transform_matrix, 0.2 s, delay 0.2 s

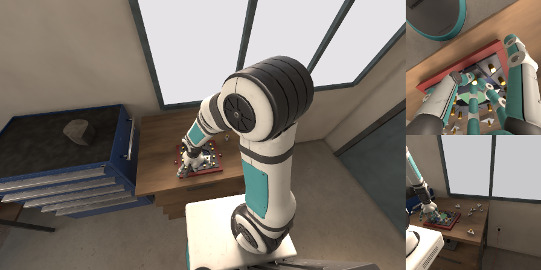R 389 167 66, 9 3 -100, 98 15 9, 6, tips 0 -10 147, 90 -29 145, 8 10 147, -6 8 146, -89 -29 145. Base. Camera 16 176 804, 61 -10 -79, -16 -99 0
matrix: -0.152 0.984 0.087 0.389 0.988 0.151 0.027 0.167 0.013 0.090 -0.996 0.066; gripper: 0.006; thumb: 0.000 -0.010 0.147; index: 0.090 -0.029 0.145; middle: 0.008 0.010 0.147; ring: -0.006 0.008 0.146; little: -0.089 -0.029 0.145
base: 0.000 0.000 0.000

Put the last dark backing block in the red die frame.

matrix: -0.152 0.984 0.087 0.388 0.988 0.151 0.027 0.167 0.013 0.090 -0.996 0.056; gripper: 0.000; thumb: 0.001 0.006 0.137; index: 0.089 -0.029 0.145; middle: -0.003 -0.003 0.137; ring: 0.003 -0.001 0.138; little: -0.090 -0.029 0.145
